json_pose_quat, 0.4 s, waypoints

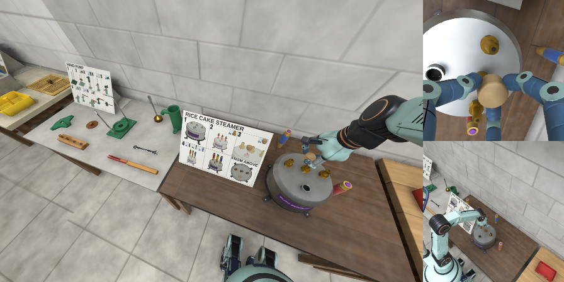R 408 -17 275, 20 10 -98, 94 -30 16, 27, tips 0 -23 146, 17 10 146, -19 11 146. Base. Camera 44 235 723, 56 20 -81, 34 -94 0
{"arm": {"position": [0.408, -0.017, 0.275], "rotation": [0.018, 0.800, 0.590, 0.109], "gripper": 0.027, "thumb": [0.000, -0.023, 0.146], "index": [0.017, 0.010, 0.146], "middle": [-0.019, 0.011, 0.146]}, "base": [0.000, 0.000, 0.000]}

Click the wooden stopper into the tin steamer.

{"arm": {"position": [0.333, -0.048, 0.254], "rotation": [0.017, 0.811, 0.576, 0.100], "gripper": 0.012, "thumb": [0.000, -0.004, 0.136], "index": [-0.005, -0.004, 0.133], "middle": [0.003, -0.003, 0.132]}}
